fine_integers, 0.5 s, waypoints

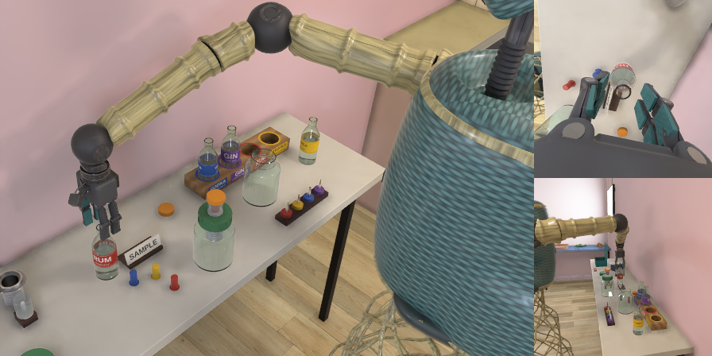R 759 294 174, 1 0 -100, 98 -20 0, 54. Base. Camera -40 1032 1197, 35 -69 -63, -85 -51 8
75924,29413,17420,24347,19815,74,5381,0,0,0

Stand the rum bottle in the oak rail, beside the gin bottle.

75955,29420,15776,24331,19804,90,1578,0,0,-2
